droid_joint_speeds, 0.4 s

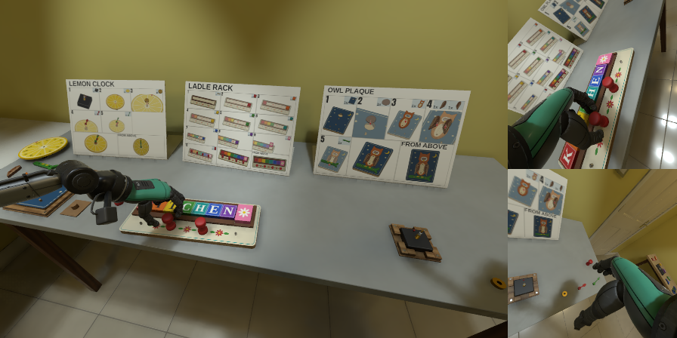R joints 115 90 -85 126 -114 100 -106, 421 -412 270, -1 0 -100, 69 -72 -1, 96, tips 15 -12 123, 21 106 124, 4 106 125, -13 107 122, -28 104 102. L joints 72 92 -81 118 92 -38 -19, 437 322 58, 3 4 -100, -76 65 0, 41, tips 15 -19 124, 23 -74 125, 6 -76 125, -10 -41 61, -22 -40 55. Torso joints 233. Base. Head 11 32. Camera 148 18 495, 76 17 -63, 20 -98 -3

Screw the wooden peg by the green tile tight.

[0.00, 0.00, 0.00, 0.00, 0.00, 0.00, 0.00, 0.00, 0.000, 0.000, 0.000, 0.000, 0.000, 0.000, 0.000, 0.000, 0.000, 0.000, 0.000, 0.000, 0.000, 0.000, 0.000, -0.08, 0.01, 0.00, 0.43, -1.70, -0.38, 2.66, 0.58, 0.000, 0.000, 0.000, 0.000, 0.000, 0.000, 0.000, 0.000, 0.000, 0.000, -0.002, 0.008, 0.000, -0.001, 0.007, 0.000, 0.000, 0.000, 0.000, 0.00, 0.00]
